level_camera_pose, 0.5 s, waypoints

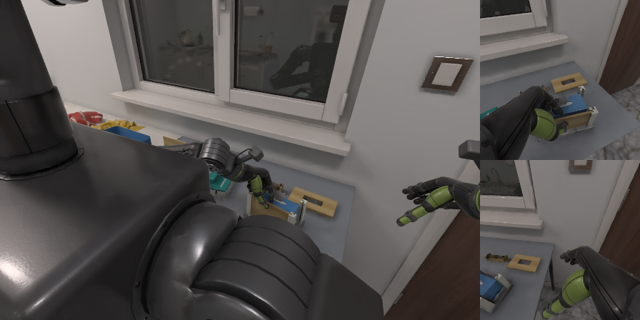R 378 337 378, -45 82 36, 62 -1 79, 96, tips 15 -12 123, 21 106 124, 4 106 125, -13 107 122, -28 104 102. L 94 438 495, 41 86 -29, -52 -3 -85, 6, tips 15 -33 125, 15 -63 124, 6 -44 74, -10 -41 66, -22 -39 59. Base. Camera 541, 2 52 85, 100 -3 0
R594584345455582536562499579096t500500500i500500500m500500500r500500500l500500500 L524609374541586471448497415006t500500500i500500500m500500500r500500500l500500500 B500500500

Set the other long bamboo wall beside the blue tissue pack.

L523601374541586471447497415004t500500499i500502501
